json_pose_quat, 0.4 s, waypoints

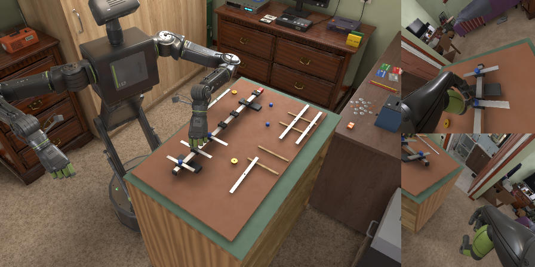R 351 -420 1013, 0 0 -100, 97 26 0, 15, tips 18 26 107, 17 68 107, 6 43 74, -10 40 66, -21 39 60. L 479 67 961, 0 0 -100, -72 70 0, 4, tips 15 -37 124, 24 -55 126, 6 -56 125, -10 -40 66, -21 -39 59. Base. Camera 1248 -443 1926, -59 41 -70, 60 80 -3
{"right": {"position": [0.351, -0.420, 1.013], "rotation": [0.002, -0.610, -0.793, 0.001], "gripper": 0.015, "thumb": [0.018, 0.026, 0.107], "index": [0.017, 0.068, 0.107], "middle": [0.006, 0.043, 0.074], "ring": [-0.010, 0.040, 0.066], "little": [-0.021, 0.039, 0.060]}, "left": {"position": [0.479, 0.067, 0.961], "rotation": [0.001, -0.388, 0.922, 0.000], "gripper": 0.004, "thumb": [0.015, -0.037, 0.124], "index": [0.024, -0.055, 0.126], "middle": [0.006, -0.056, 0.125], "ring": [-0.010, -0.040, 0.066], "little": [-0.021, -0.039, 0.059]}, "base": [0.000, 0.000, 0.000]}

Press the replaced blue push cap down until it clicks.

{"right": {"thumb": [0.017, 0.025, 0.107], "middle": [0.006, 0.044, 0.073], "ring": [-0.010, 0.040, 0.065]}, "left": {"position": [0.479, 0.067, 0.957], "rotation": [0.002, -0.389, 0.921, -0.001], "gripper": 0.000, "thumb": [0.016, -0.043, 0.122], "index": [0.023, -0.053, 0.124], "middle": [0.006, -0.053, 0.124], "ring": [-0.010, -0.040, 0.064]}}
